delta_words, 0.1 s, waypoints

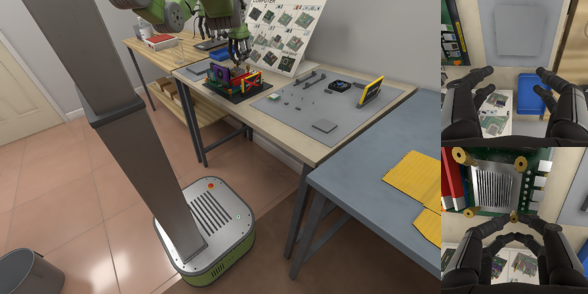R 49 321 942, 0 100 0, -68 0 74, 9, tips 19 -13 146, 18 12 146, -18 6 143, -18 -6 143. L -82 250 1112, 0 100 0, -56 0 83, 72, tips 18 44 147, 18 -44 147, -18 -44 147, -18 44 147. Base. Camera 1193, -9 66 74, 99 13 0

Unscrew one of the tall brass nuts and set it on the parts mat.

R left 8 away 6 ccw 30 close 9t500513494i500482491m500489495r500511495 L near 1 cw 1t500500500i500500500m500500500r500500500 B501501500
